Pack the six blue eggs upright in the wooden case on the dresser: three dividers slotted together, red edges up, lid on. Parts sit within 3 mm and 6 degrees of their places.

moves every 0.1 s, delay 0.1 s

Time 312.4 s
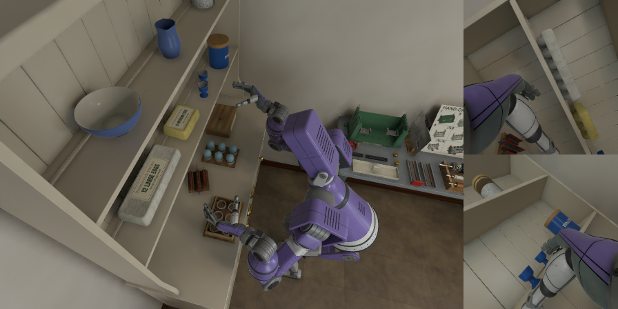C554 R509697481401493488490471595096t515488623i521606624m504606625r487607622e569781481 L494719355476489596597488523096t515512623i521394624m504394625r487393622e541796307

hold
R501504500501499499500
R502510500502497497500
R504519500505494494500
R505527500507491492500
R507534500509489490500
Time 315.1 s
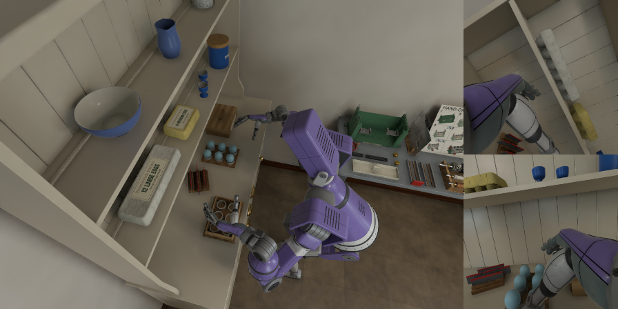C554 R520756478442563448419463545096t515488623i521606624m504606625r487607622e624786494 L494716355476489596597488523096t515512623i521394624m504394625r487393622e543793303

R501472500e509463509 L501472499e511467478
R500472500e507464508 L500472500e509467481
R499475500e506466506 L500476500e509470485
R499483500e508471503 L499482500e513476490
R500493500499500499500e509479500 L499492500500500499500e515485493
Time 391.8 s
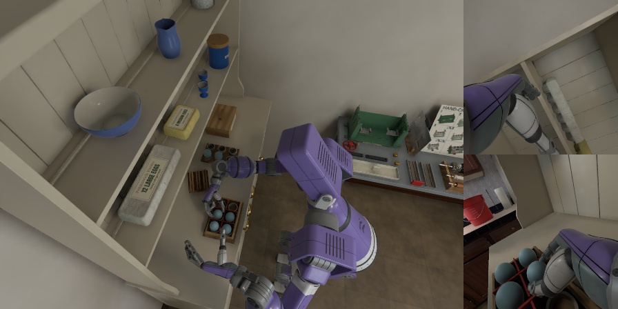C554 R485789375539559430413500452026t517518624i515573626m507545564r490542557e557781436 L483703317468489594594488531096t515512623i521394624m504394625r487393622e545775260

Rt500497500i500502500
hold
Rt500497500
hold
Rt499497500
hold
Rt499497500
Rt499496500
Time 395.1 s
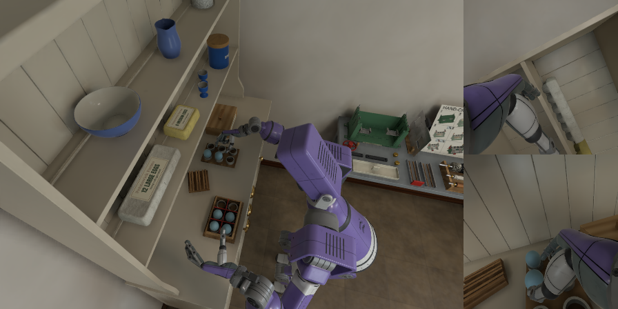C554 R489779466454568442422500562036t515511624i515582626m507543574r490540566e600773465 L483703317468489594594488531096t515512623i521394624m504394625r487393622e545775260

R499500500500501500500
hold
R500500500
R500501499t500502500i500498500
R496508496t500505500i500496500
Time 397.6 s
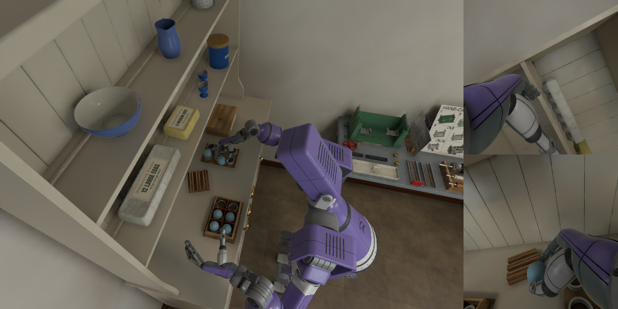C554 R491769438476569431406500533024t515519624i515571625m507544565r490542558e593771466 L483703317468489594594488531096t515512623i521394624m504394625r487393622e545775260

R509483456499479500500
R508487457499480500500
R508492461500481500500
R508495462500480500500
R508501460499480500500
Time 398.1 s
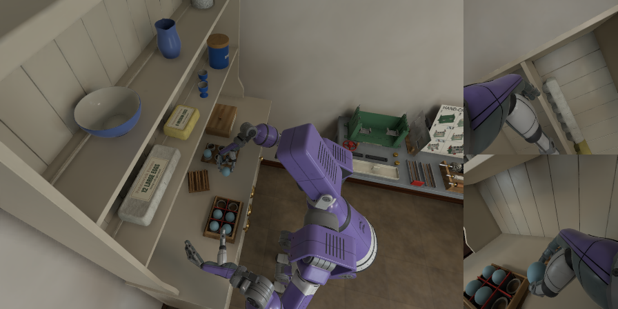C554 R496763417501568427400500498024t515519624i515571625m507544565r490542557e583771465 L483703317468489594594488531096t515512623i521394624m504394625r487393622e545775260

R509506456499480500500
R509513454500480500500
R509519453500480500500
R509524457500481500500
R508524464500483500500
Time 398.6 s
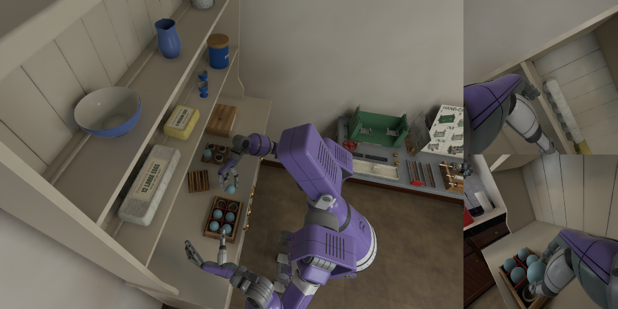C554 R502771394526568432407500464024t515519624i515571625m507544565r490542557e573776457 L483703316468489594594488531096t515512623i521394624m504394625r487393622e545775260

R505521473500487500500
R503515482500492500500
R502507491500496500500
hold
hold
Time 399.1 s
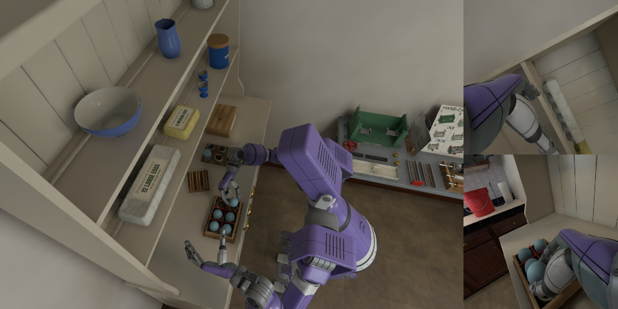C554 R504777386536568436413500451024t515519624i515571625m507544565r490542557e570778452 L483703317468489594594488531096t515512623i521394624m504394625r487393622e545775260

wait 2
R498508501
R497515501
R498522500
R499523499
R500520499
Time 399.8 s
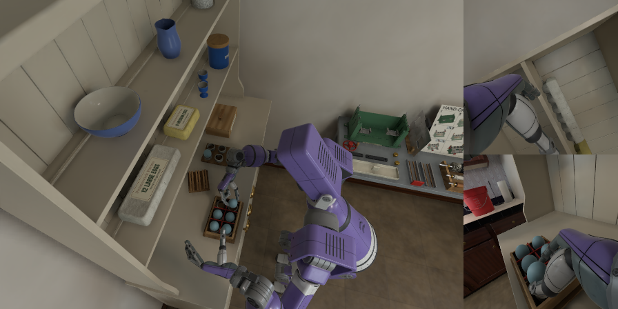C554 R503784386536568436413500451024t515519624i515571625m507544565r490542557e572781451 L483703317468489594594488531096t515512623i521394624m504394625r487393622e545775260

R500514500
R500507501
hold
R500501500t501508499i500493499
hold
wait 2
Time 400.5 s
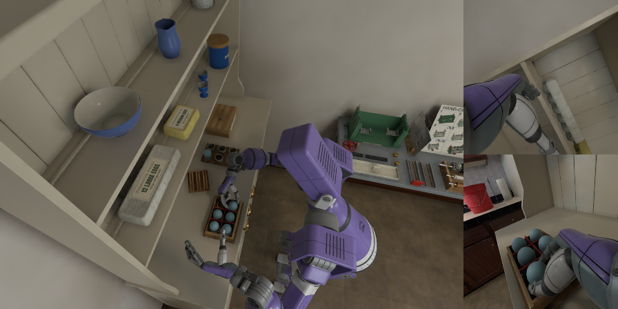C554 R503788386536568436413500451024t516519625i515571626m507544565r490542557e574782450 L483703316468489594594488531096t515512623i521394624m504394625r487393622e545775260

hold
Rt500504499i500497499
Rt500501500i500501500
Rt500499500
Rt500498500i500502500
Rt500498500i500502500
Rt500497500i500503500
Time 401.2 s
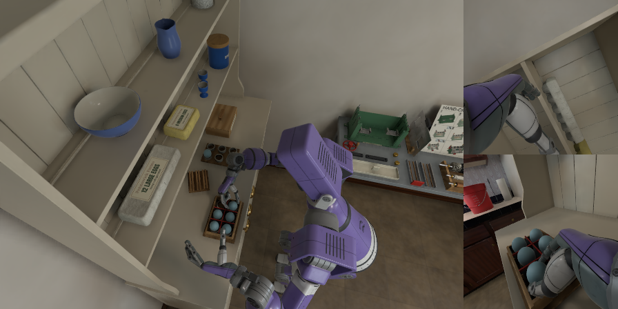C554 R503788386536568436413500451027t516517624i515572625m507544565r490542557e574782450 L483703317468489594594488531096t515512623i521394624m504394625r487393622e545775260

Ri499504500
Rt501500500i499505500
Rt500501500i499505500
Ri499506500
hold
Ri499506501
Ri499506501
R499500500t500499500i499509501
R499493500t500495500i499515500m500499505r500499504
R498485501i499516499m500500506r500499505
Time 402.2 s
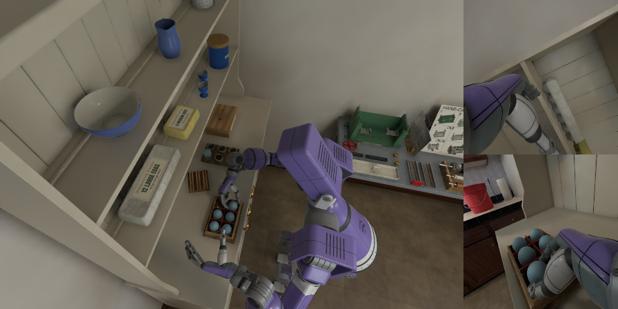C554 R504788386536568436413500451032t516514624i515578626m507544566r490542558e574781450 L483703317468489594594488531096t515512623i521394624m504394625r487393622e545776260

R492480507499503500500t500497500m500500506r500499506
R487480516499507500500i500500499m500500505r500499504
R478484529499512500500i500494500r500499503
R471491539498516500500i500493501
R465495546498519500500r500500501
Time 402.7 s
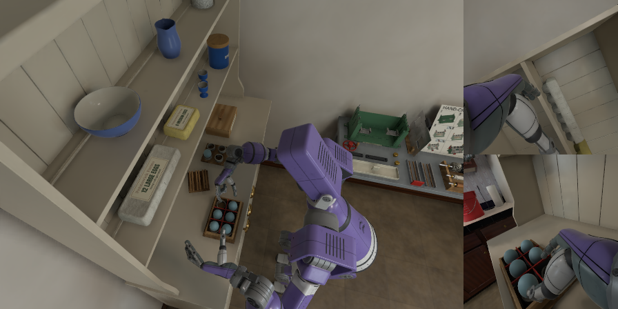C554 R495779397525567430406499465038t516511624i515584625m507544574r490540565e572778454 L483703316468489594594488531096t515512623i521394624m504394625r487393622e545775260

R465496545498520500500
R466496545498520501500
R467496544498520501500
R470496544498520500500
R475495544498520500500
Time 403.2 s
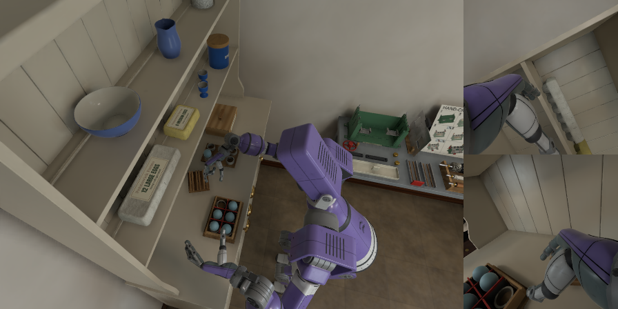C554 R477777419500564423400498499037t515511624i515582626m507544574r490540566e571774457 L483703317468489594594488531096t515512623i521394624m504394625r487393622e545775260

R483495546499520500500
R490494550499519501500
R500494552499519501500
R507494555498520500500
R511494552498520500500
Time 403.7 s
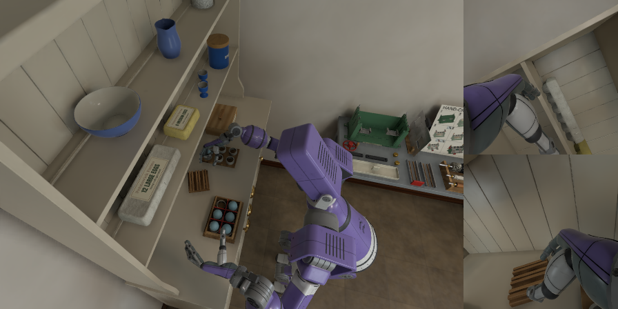C554 R472774445473562426406499533037t515511624i515582626m507544574r490540566e577772462 L483703317468489594594488531096t515512623i521394624m504394625r487393622e545775260

R511498547498519500500
R506505543498518500500
R501512541499516500500
R498515533499512500500
R497514523499509500500
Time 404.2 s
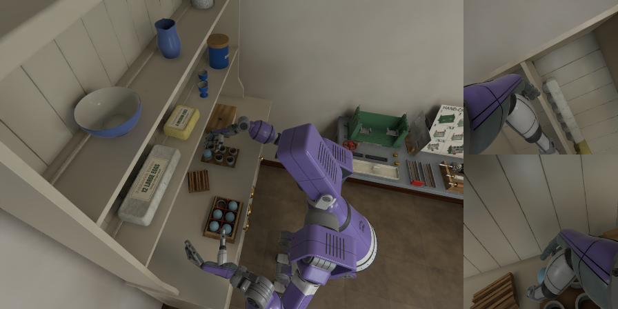C554 R474777467453559435419500559037t515511624i515582626m507544574r490540566e585772464 L483703317468489594594488531096t515512623i521394624m504394625r487393622e545775260

R498509511500505500500
R499504503
hold
hold
R496508495t499504500i500496500
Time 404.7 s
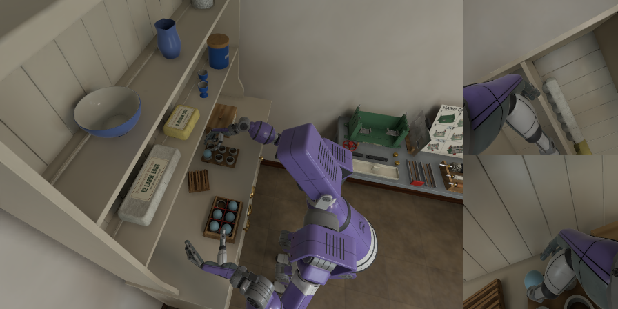C554 R473779470450559437422500562037t515511624i515582626m507544574r490540566e585773464 L483703317468489594594488531096t515512623i521394624m504394625r487393622e545775260

R492517491
R490521489i501495500
R491518490t500504500i500494500
R494511494i500494500
R497506497t501504500i500493500
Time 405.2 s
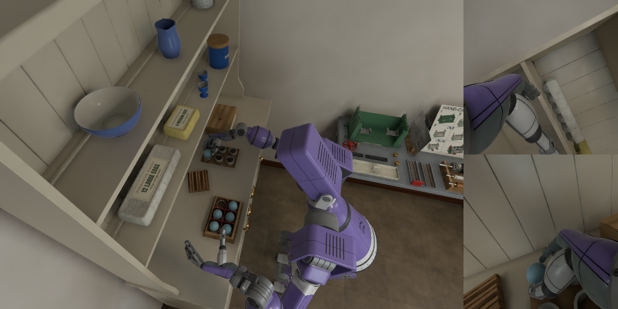C554 R469787466450559437422500562027t515517624i515574626m507544574r490540566e583776460 L483703317468489594594488531096t515512623i521394624m504394625r487393622e545775260

Rt500504500i500493500
Rt500501500i500496499
Rt500506499i501493498m500500499r500500499
Rt500507499i501492498m500500497r500500497
Rt500508499i501491499
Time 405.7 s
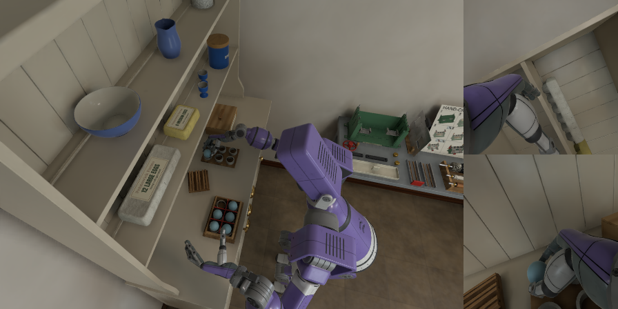C554 R469787466450559437422500562024t515518624i515571626m507544572r490540564e583776460 L483703317468489594594488531096t515512623i521394624m504394625r487393622e545775260

R501493500m500500497r500500497
R500484499i501491498m500500497r500500497
R497478494500498501500m500500497
R494478485500494501500m500500497r500500497
R489486472500489500500
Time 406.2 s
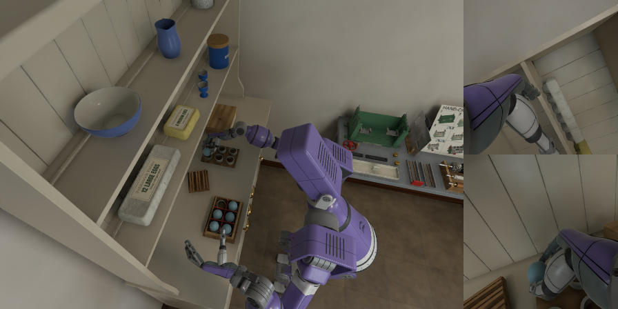C554 R468780463451559436420499560024t514518625i515571625m507544567r490540560e581774461 L483703317468489594594488531096t515512623i521394624m504394625r487393622e545775260

R484493461500484500500t501508499m500500497r500501498
R482498454500481500500
R484498453500480500500
R490498450500480500500m500501499r500501499
R496499450500480500500
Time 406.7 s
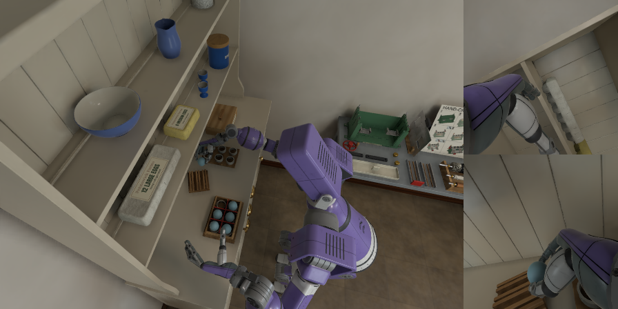C554 R461778440474559424405500532024t514518625i515571625m507544564r490542558e567772456 L483703317468489594594488531096t515512623i521394624m504394625r487393622e545775260

R503499456500481500500
R509499460500480500500
R516499463500481500500
R521499462499481500500
R525499460499480499500
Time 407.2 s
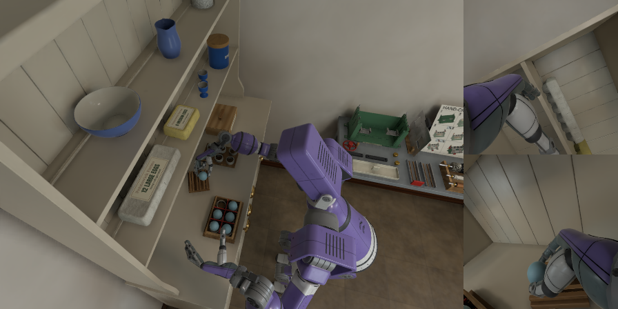C554 R468778419501559420400499498025t515518625i515570625m507545564r490542557e562773452 L483703317468489594594488531096t515512623i521394624m504394625r487393622e545775260

R527499459500480499500
R528499459500480500500
R528500460500481500500
R527500461500481500500
R525499464500482500500
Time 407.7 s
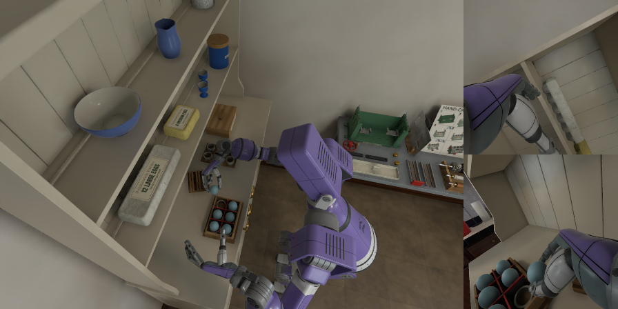C554 R483778398528560425406500465025t515518625i515570625m507545564r490542557e561776448 L483703317468489594594488531096t515512623i521394624m504394625r487393622e545775260

R519499472500486500500
R513499481500491499500
R506500491499496499500
R502500497
hold
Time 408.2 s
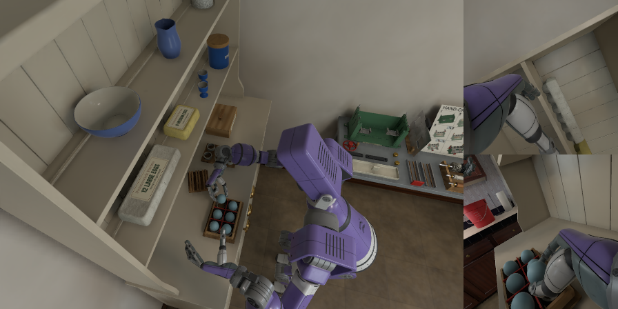C554 R490778390539559429413500452025t515518625i515570625m507545564r490542557e560777446 L483703317468489594594488531096t515512623i521394624m504394625r487393622e545775260

hold
R498507499
R497515498500499500500
R498522498
R499524499
R500521500t502508499i500493499
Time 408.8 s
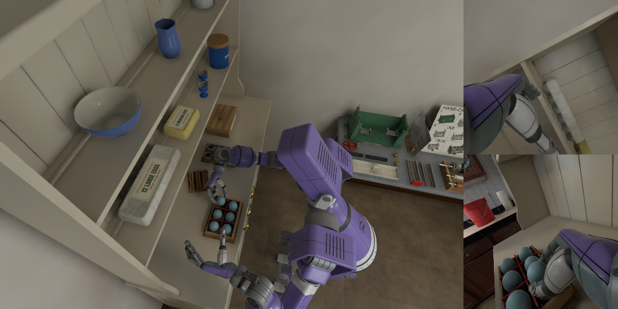C554 R489784389540559430413500451025t515518625i515570625m507545564r490542557e561779444 L483703316468489594594488531096t515512623i521394624m504394625r487393622e545775260

R500514501
R500506501
R500502500
hold
hold
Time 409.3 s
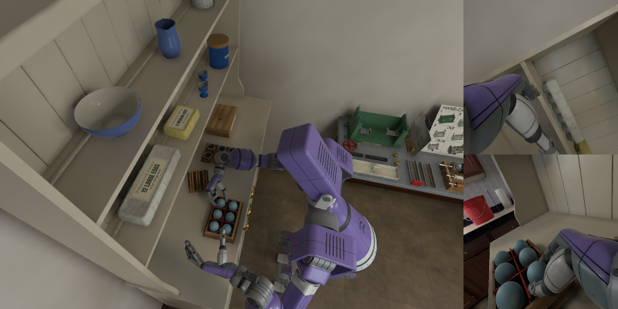C554 R489789389540559429413500451025t516518625i514571626m507545564r490542557e561780443 L483703317468489594594488531096t515512623i521394624m504394625r487393622e545775260

Rt500504499i501496499
Rt499500500i500500501
Rt500499500i500501500
Rt500498500i500502500
Rt500498500i500502499
Rt500497500i500503500
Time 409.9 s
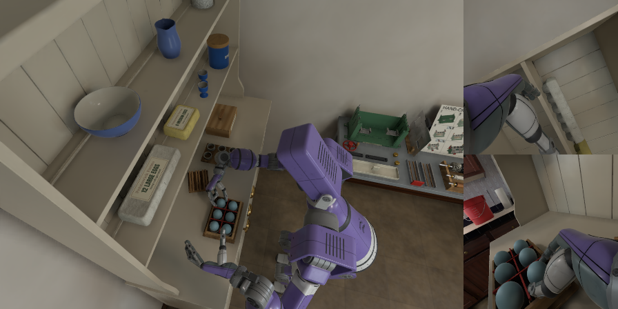C554 R489789389540559430413500451027t516516624i514573626m507545564r490542557e561780443 L483703317468489594594488531096t515512623i521394624m504394625r487393622e545775260

Rt500496500
Rt500495500
Rt500495500
Rt501494501
hold
Rt501494500
Rt501493500
R501496500t500493500 L501502496
R501488500 L501505490
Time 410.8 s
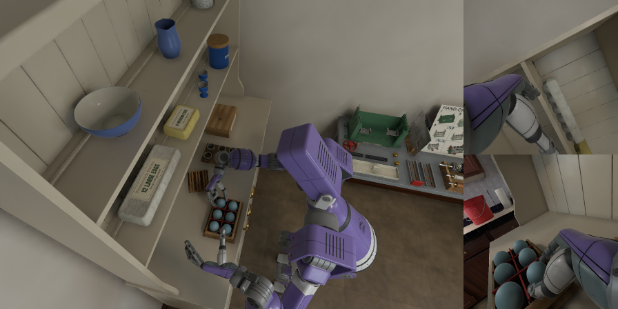C554 R488789389540559430413500451030t516515624i514575626m507545564r490542557e561780443 L483703316468489594594488531096t515512623i521394624m504394625r487393622e545776260

R504479503500501500500t501492500 L502510480
R507472509500504500500t501497500i500501500 L502514469
R512468519500507500500t500505500i500502500m500499505r500499504 L502519460
R518466529500510500500t499508500m500500506r500499505 L502521456
R523466536500512500500i501501500m500500506r500499506 L503522455
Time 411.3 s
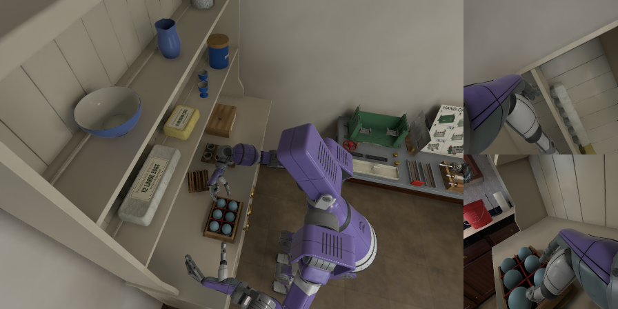C554 R492777394535559427410500457034t516511625i514577626m507544567r490541560e566777451 L484710302468489594594488531096t515512623i521394624m504394625r487393622e555783262

R525467539499513500500m499500505r500499505 L503522455
R525466539499514500500m499499504 L503521455e511508505
R525466538499513500500t500501500 L502520458
R524468536499512499500r500500501 L502516466
R523469536499512499500 L501512475
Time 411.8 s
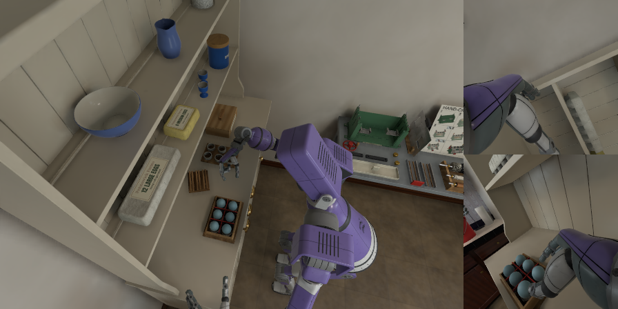C554 R504759414516559421402499480029t515516625i515577626m506543574r490540565e584772464 L485721280468488594594488531096t515512623i521394624m504394625r487393622e561786264

R519475529499510500500 L501506486
R513482521500507500500 L500503494
R508489512500504499500
R503495505
hold
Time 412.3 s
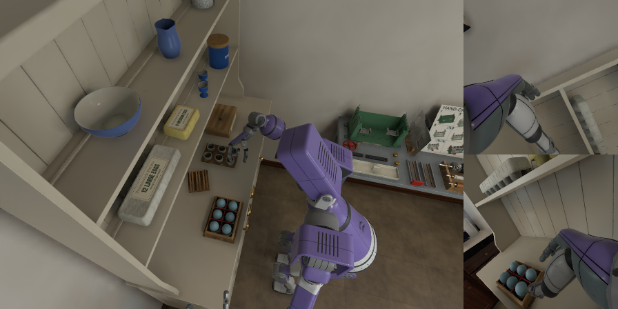C554 R511749425505558419400500494029t515516625i515577626m506543574r490540566e592767469 L485723275468489594594488531096t515512623i521394624m504394625r487393622e562786264

hold
hold
B500498500
B501494500
B502489500
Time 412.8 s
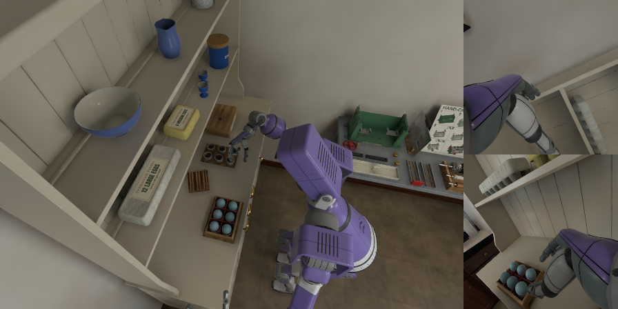C554 R511749426505558419400500494029t515516625i515577626m506543574r490540566e592767470 L485723275468489594594488531096t515512623i521394624m504394625r487393622e562786265

B504482500
B505476501
R500501502 B506471501
B506467501
B507465500
